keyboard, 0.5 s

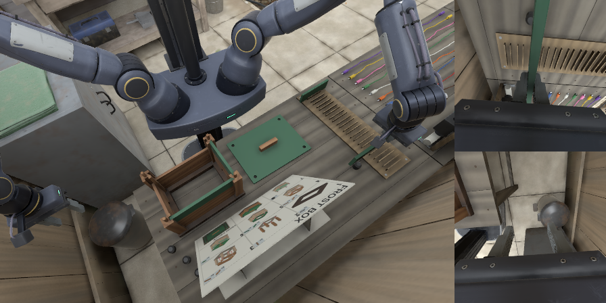R -494 576 122, 0 100 0, -84 0 -54, 56. L 443 609 350, 29 94 19, -54 0 84, 8. Base. Camera 777, -8 88 46, 100 9 0

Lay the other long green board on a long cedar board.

L> a112 r37 s4 x8
